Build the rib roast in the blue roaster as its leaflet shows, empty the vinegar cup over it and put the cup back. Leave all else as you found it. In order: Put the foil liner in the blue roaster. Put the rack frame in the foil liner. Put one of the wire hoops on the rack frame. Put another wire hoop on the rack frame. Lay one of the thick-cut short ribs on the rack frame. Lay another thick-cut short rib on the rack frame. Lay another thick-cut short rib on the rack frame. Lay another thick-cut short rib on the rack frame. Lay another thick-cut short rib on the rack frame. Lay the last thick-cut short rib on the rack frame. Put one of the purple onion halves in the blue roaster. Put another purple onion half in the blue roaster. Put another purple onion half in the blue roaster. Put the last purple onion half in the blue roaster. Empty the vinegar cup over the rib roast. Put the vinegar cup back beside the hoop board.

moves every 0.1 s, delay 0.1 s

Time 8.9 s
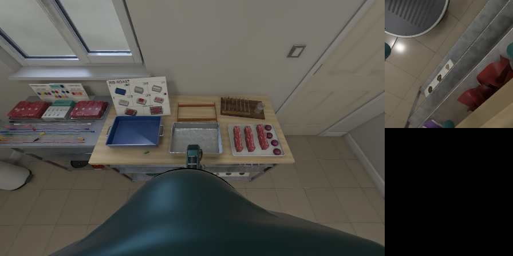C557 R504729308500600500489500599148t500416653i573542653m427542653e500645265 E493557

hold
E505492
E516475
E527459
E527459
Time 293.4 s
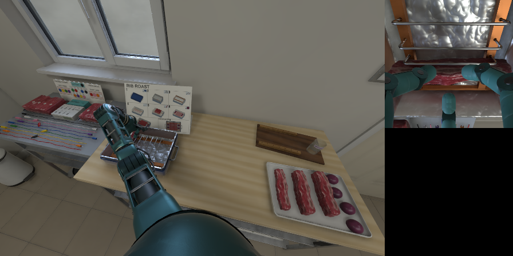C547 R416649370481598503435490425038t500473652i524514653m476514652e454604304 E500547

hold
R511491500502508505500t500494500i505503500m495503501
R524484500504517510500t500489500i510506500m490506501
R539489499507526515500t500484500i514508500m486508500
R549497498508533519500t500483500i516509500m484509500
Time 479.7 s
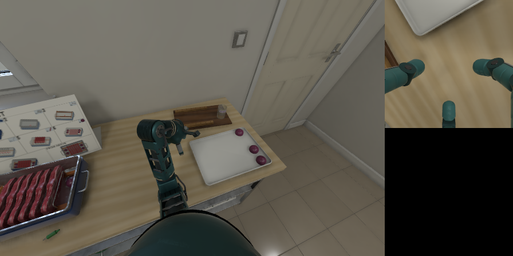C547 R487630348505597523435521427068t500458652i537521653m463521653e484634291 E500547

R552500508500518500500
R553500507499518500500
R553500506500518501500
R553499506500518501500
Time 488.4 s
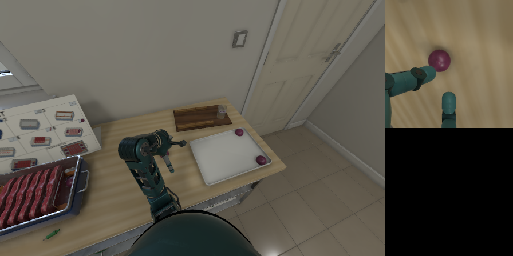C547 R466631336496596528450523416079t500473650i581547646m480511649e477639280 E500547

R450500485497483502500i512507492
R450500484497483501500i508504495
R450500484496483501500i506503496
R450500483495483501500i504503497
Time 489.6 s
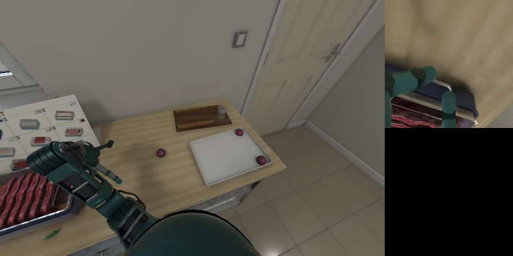C547 R401631312486599499522502402092t500474650i599557634m481511649e450626274 E500547

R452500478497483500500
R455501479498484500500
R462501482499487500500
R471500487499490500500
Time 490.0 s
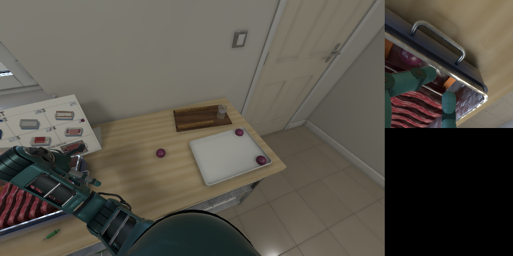C547 R383632303489599493543498410092t500474650i599557634m481511649e441619271 E500547

R484499494500494501500
R495500498500498501500
hold
hold
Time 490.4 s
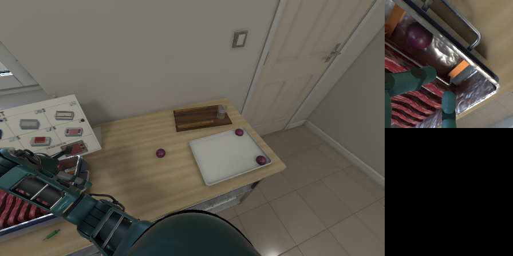C547 R375632300490599491551497414092t500474650i599557634m481511649e437616270 E500547

hold
hold
hold
R512496509501503500500t500484503i469482519m482510504
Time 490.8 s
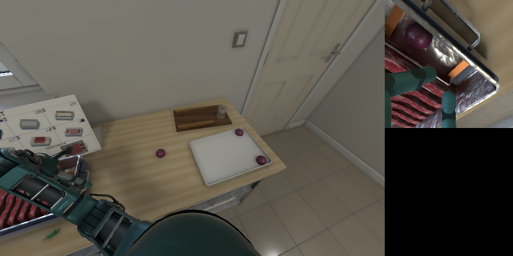C547 R375632300490599491551497414092t500474650i599557634m481511649e437616270 E500547

R525493517502507499500i464479519
R536494525503511499500t500487502
R541498529503514499500i482490504
R544500531503514498500i488493501m498501500
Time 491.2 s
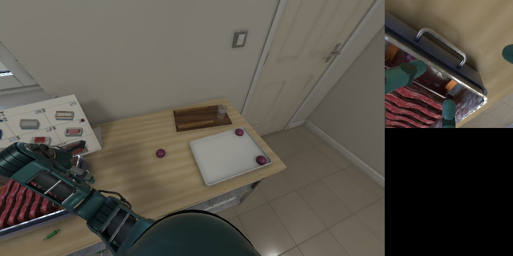C547 R387630308489599496540500408089t500459653i566538652m465520653e441618273 E500547

R545501530503514498500i490494500
R545500529503514498500i490494500
R545500529503515498500i490494500
R546500528503515498500i490494500
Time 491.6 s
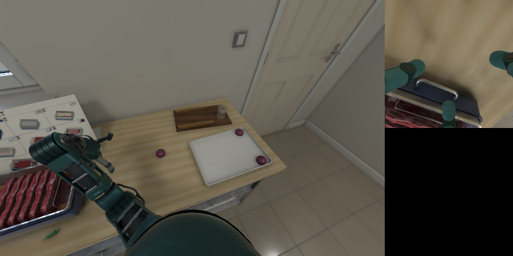C547 R406630321491600502520504402080t500458653i553531653m464521653e449623278 E500547

R546500528503514498500i490494500
R547501527503514498500i490494500
R547501526503515498500t500501500i499500500m501499500
R547500525503515498500t500505499i497498500m506497499
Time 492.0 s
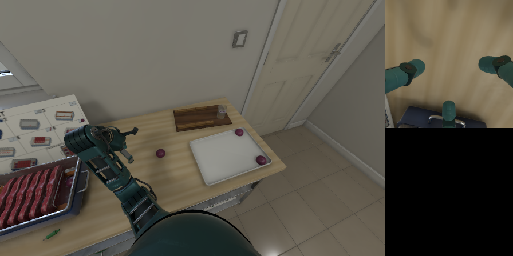C547 R426630333494599508498508400071t500458653i542524653m464521653e457627283 E500547

R547500525502515498500t500499500i495497500m499500500
R548500525502515498500t500498500
R548502524501515498500m497502500
R545509522497516498500t500499500
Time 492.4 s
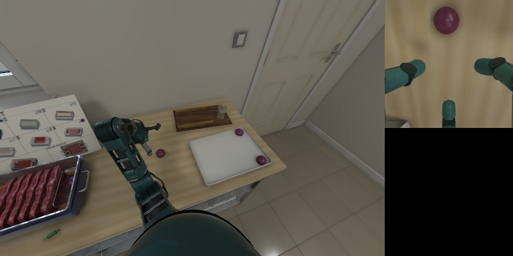C547 R447630344498599512476511403068t500458652i538522653m464521653e465628289 E500547

R538517520493515498500
R524524514491511499500
R511526507490507499500
R503517501
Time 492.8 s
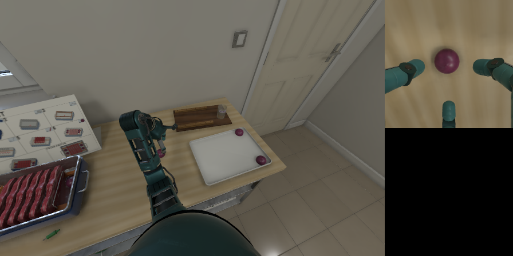C547 R460638351501600501459501409068t500458652i537521653m464521652e473628294 E500547

R500506500498501500500
hold
hold
R501511495
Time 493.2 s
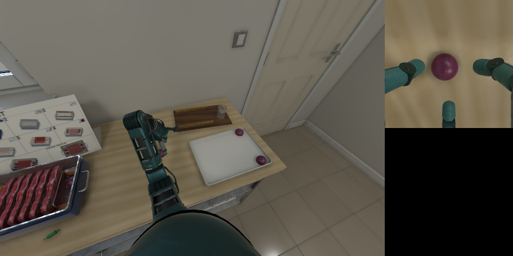C547 R461641351502600497457498410068t500458652i537521653m463521652e474629294 E500547

R501523491
R501525491
R501521495501499500500
R500519498
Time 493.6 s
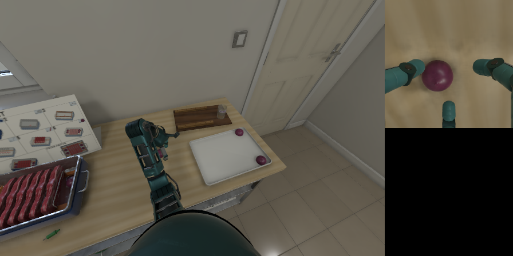C547 R461650348502600497457498410068t500458652i537521653m463521652e476633289 E500547

R500518500
R500511500
R500504500
hold
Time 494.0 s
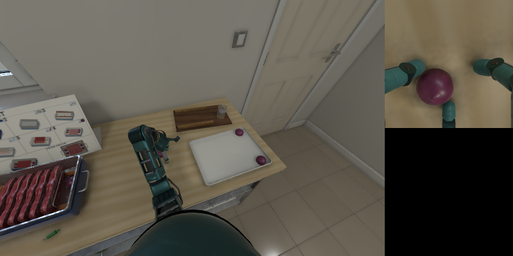C547 R461656348502600498458499409068t500458652i537521653m464521652e478636286 E500547

hold
Rt500506500i495497500m505497500
R500501500t500511500i490494500m509495500
R500502500t500512500i490494500m510494500
Rt500503499i495497499m504497499
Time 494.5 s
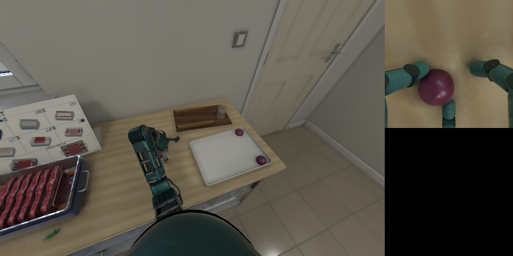C547 R461656348501600498458499409056t500464653i531518653m468519652e478636286 E500547

R501504500t500504498i495497497m508495497
Rt500507497i493496496m512493496
R501503500m511494497
R501502500t500509498i494497499m512493497
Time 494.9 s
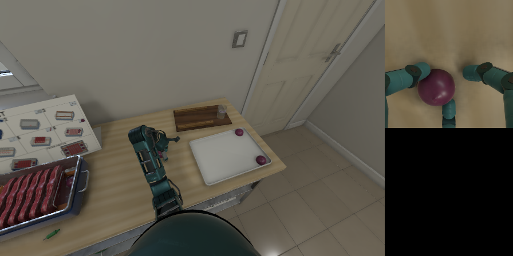C547 R461656348501600498458499409048t500465652i523513650m469518652e478636286 E500547

R501501500
R501498500
R500488499
R500477500
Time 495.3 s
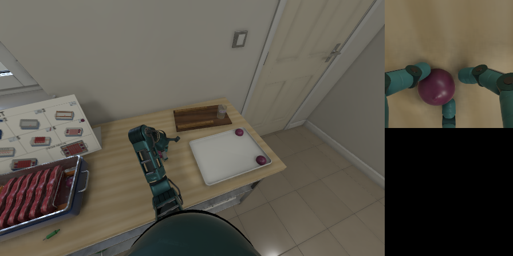C547 R461655348502600498458498409045t500465652i519511649m469518652e478636286 E500547

R500473500
R500476500
R500486500
R500495500
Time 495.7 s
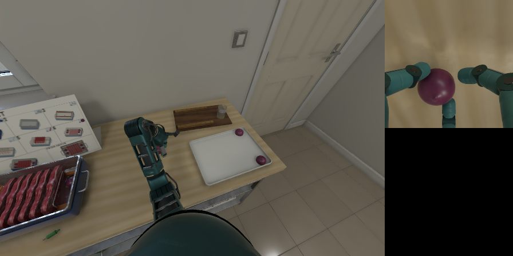C547 R461646348502600498458499409044t500465652i519511649m469518652e476632290 E500547

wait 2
Ri506503502
hold
Ri506503502
Ri506503502
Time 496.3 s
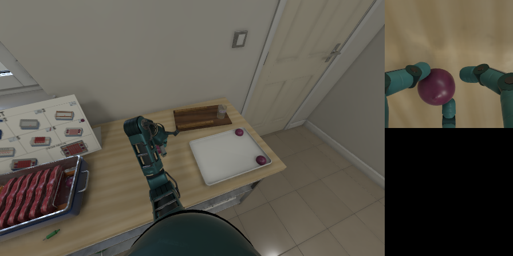C547 R461644348502600498458499409047t500465652i522513651m469518652e476632291 E500547

Ri506503502
Ri506503502
Ri506503502
Ri506503501
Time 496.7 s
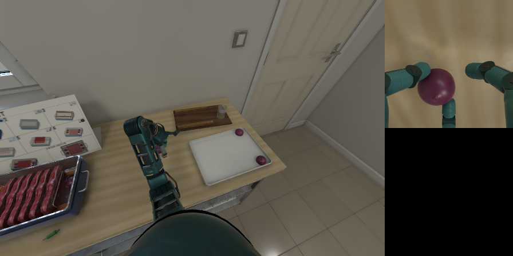C547 R461645348502600498458499409052t500465652i529517653m469518652e476632291 E500547

Ri506504501
Ri506504501
Ri506504501
hold
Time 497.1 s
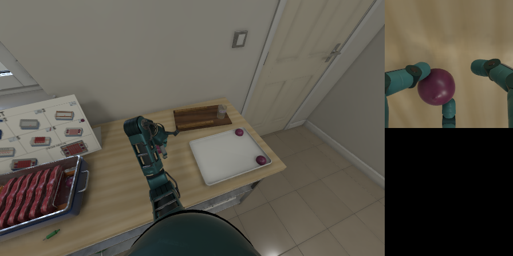C547 R461645348502600498458499409057t500465652i535520654m469518652e476632291 E500547

R500497500501500500500i520512500
R498483499505498499500i520512499
R494469496510495499500i520512498
R481468490511491500500i520512495
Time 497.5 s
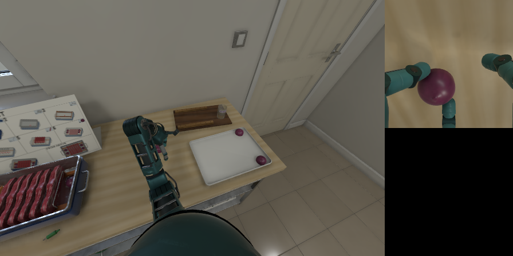C547 R461643348502600499458500409066t500465652i547527656m469518652e475631291 E500547

R466475484508487501500i520511494
R456487480503485501500i519511493
R453496479500484501500
R452500478498484501500
